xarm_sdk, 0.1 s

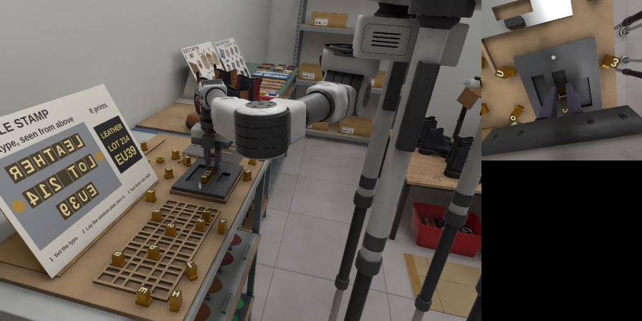R 573 11 57, 0 -10 -99, -100 -1 0, 17. Base. Camera 268 891 502, 22 -88 -42, -96 -27 6
arm.set_servo_cartesian([572.9, 11.2, 56.9, 179.7, -6.0, -89.3])
arm.set_gripper_position(133)
base.move(0.0, 0.0, 0.0)

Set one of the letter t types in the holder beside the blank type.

arm.set_servo_cartesian([572.9, 13.4, 52.3, 179.8, -6.0, -89.3])
arm.set_gripper_position(1)
base.move(0.1, 0.0, 0.0)
